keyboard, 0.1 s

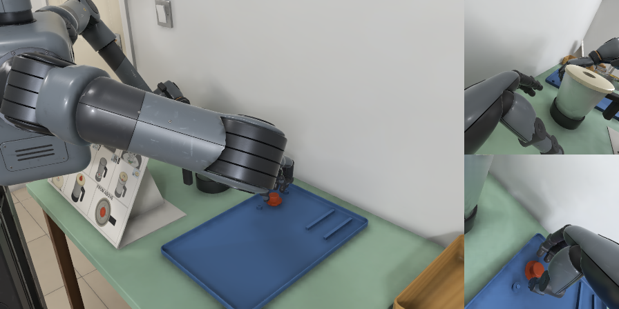R 80 576 920, 1 100 0, 61 0 79, 40, tips 17 18 124, 26 75 125, 6 74 124, -13 40 67. L -119 535 1156, 2 55 -84, -100 8 4, 96, tips 17 13 122, 29 -106 123, 6 -107 125, -13 -40 66. Base. Camera 618, -2 45 89, 100 4 0

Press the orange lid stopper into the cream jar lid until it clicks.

R> f2
